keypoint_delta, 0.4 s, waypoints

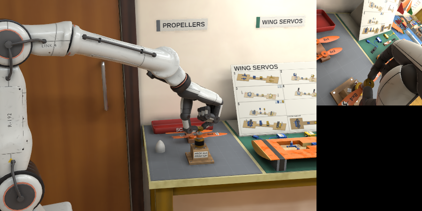R 131 416 1047, 6 100 2, 86 -6 50, 8, tips 24 44 154, 25 84 156, 9 63 90, -14 59 80, -31 59 73. Camera 517, -1 29 96, 100 3 0

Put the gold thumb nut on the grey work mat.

R525473474507499503494500495t501507497i501493497m500501499r499502499l500500499
